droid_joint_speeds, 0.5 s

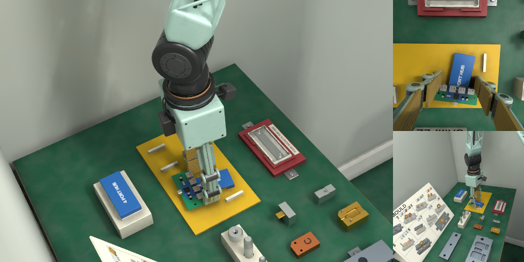R joints 45 46 113 -1 21 -37, 520 -503 34, -1 0 -100, 13 99 0, 72. Torso joints 155. Camera 836 198 996, -28 -62 -73, -87 49 -8

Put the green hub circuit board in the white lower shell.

[0.00, 0.00, 0.02, 0.06, -0.03, 0.13, 0.64, 0.000]
